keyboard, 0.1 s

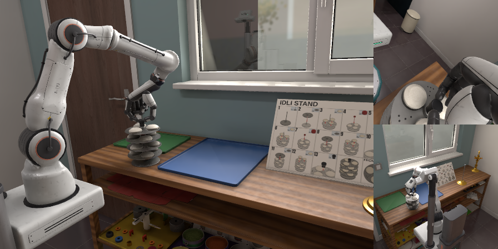R -218 304 1238, 0 100 0, -96 0 27, 10, tips 25 44 154, 25 89 156, 9 62 104, -14 57 93, -30 56 83. Base. Camera 1312, -1 25 97, 100 6 0

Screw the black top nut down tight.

> x10 thumb 0 2 -1 index 1 -2 -1 middle 0 0 -1 ring 0 0 -1 little 0 1 -1
